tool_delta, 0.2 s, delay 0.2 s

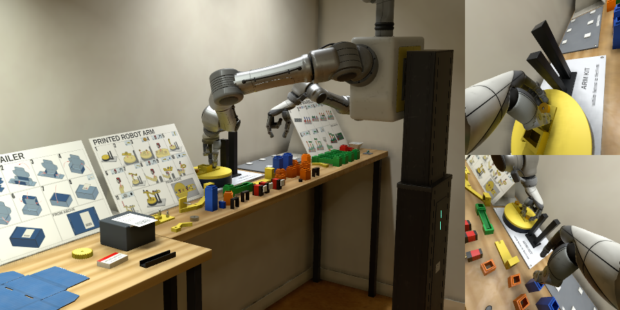R 186 412 2493, 0 100 0, -99 0 14, 20, tips 14 25 134, 17 76 135, 7 47 80, -11 43 71. L -77 517 2417, 0 100 -1, 18 -1 -98, 23, tips 15 -31 134, 26 -69 135, 7 -72 135, -11 -44 63. Base. Camera 604, 0 20 98, 100 0 0

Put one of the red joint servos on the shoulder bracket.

R500500500t500499500i500500500m500500500r500500499 L499499500501500417501t500501500i500500500m500500500r500500500 B500500500
